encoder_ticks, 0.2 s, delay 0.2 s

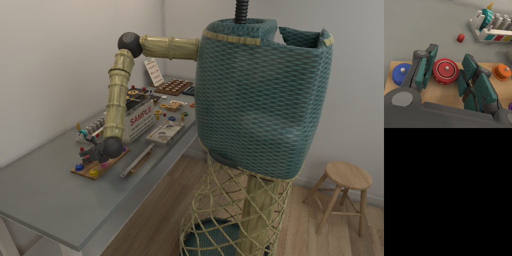R joints 96 -19 52 99 -130 -95 -35, 611 271 896, 82 -21 -53, -25 -97 -1, 44. Torso joints 752. Base. Camera -203 945 1575, 36 -79 -49, -91 -42 2
3145,1830,2639,3180,565,972,1653,44,752,0,0,2048

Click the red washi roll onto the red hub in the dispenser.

3188,1866,2681,3215,587,966,1626,31,752,0,0,2048
